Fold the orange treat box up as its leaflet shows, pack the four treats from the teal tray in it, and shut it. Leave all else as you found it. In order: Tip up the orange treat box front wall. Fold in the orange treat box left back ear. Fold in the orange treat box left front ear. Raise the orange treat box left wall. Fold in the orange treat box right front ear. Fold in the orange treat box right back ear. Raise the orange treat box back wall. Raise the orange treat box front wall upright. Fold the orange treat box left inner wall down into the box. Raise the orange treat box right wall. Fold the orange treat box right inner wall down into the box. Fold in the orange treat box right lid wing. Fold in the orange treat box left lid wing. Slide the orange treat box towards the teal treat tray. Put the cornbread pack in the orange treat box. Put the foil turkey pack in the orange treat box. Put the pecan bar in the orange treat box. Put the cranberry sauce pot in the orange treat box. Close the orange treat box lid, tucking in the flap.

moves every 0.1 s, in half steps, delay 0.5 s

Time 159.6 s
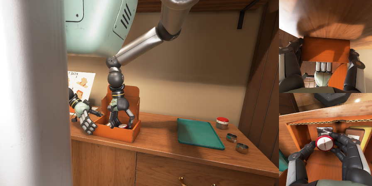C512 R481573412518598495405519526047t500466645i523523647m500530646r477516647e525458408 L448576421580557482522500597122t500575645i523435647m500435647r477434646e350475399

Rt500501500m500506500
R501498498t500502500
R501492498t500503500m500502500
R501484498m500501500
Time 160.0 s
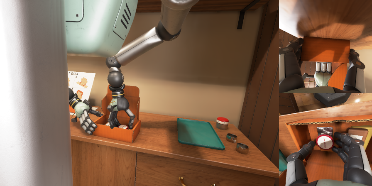C512 R481573412518598495405519526062t500460645i523534647m500539646r477529647e525458408 L448576421580557482522500597122t500575645i523435647m500435647r477434646e350475399

R494466499m500497500e494474503
R483448498m500495500
R472444488502500505500m500494500
R467450476502500510500m500495500
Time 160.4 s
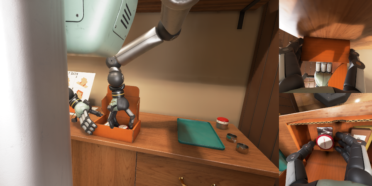C512 R481572412518598495405519526066t500461645i523536647m500544646r477535647e526458408 L448576421580557482522500597122t500575645i523435647m500435647r477434646e350475399

R476462460502500510500m500496500
R495474450503500511500
R534484448502500513500
R572492452502500513500e601492476
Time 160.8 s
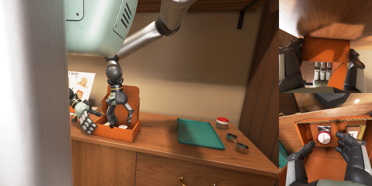C512 R477563412517599496405517526060t500462645i523536647m500540646r477535647e525451409 L448576421580557482522500597122t500575645i523435647m500435647r477434646e350475399

R603496455502500513500e625486459
R614494456502498510500
R605484463501488507500
R590474475501476503500
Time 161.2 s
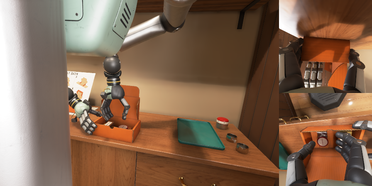C512 R476557402508600498404509526057t500462645i523536647m500537646r477535647e534449408 L448576421580557482522500597122t500575645i523435647m500435647r477434646e350475399

R567464488500460500500
R545458496500448500500
R524464501498454499500
R512476502499470497500e509476491
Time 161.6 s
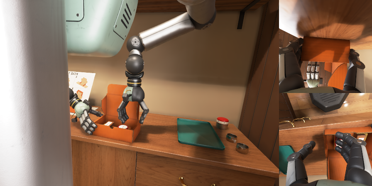C512 R499555393501600500403501522057t500462645i523536647m500537646r477535647e561446396 L448576421580557482522500597122t500575645i523435647m500435647r477434646e350475399

R505488503501484498500e501484498
hold
hold
Li500519503r500511503
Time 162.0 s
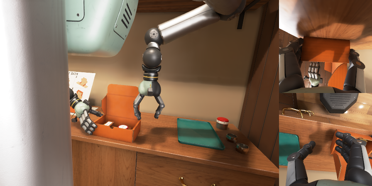C512 R510547392500600500401500490057t500462645i523536647m500537646r477535647e573439387 L448576421580557482522500597122t500575645i523435647m500435647r477434646e350475399

hold
hold
R498498499
hold
hold
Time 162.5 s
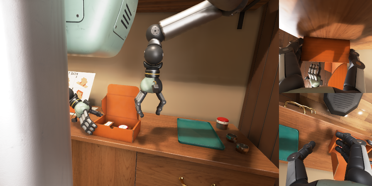C512 R510546393500600500402500483057t500462645i523536647m500537646r477535647e573437386 L448576421580557481522500597122t500575645i523435647m500435647r477434647e350475399

R499500497 Lt500473507m500517503r500512502
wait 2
R507486504501488494500t500497500i500504500m500503500r500504500
R512472511502476488500t500493500i500507500m500506500r500508500
R517458524506462480500t500490500i500510499m500509500r500510500
R519448537510448476500t500488500i500511499m500511500r500511500
R519444550512440477500t500488500i500512500m500512500r500511500
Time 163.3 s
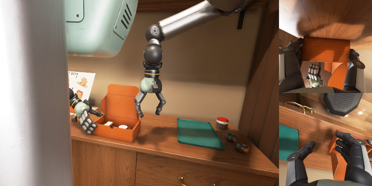C512 R510546393501600500401501483057t500462645i523536647m500537646r477535647e573437387 L448576421580557481522500597122t500575645i523435647m500435647r477435647e350475399

R516448560512440481500t500488500i500512500m500512500r500512500e477450501
R508452579509438487500t500487500i500511500m500512500r500512500e495460493
R504458597505438494500t500487500i500511500m500511500r500512500e514476482
R503466615503442499500t500489500i500511500m500511500r500511500e518492482
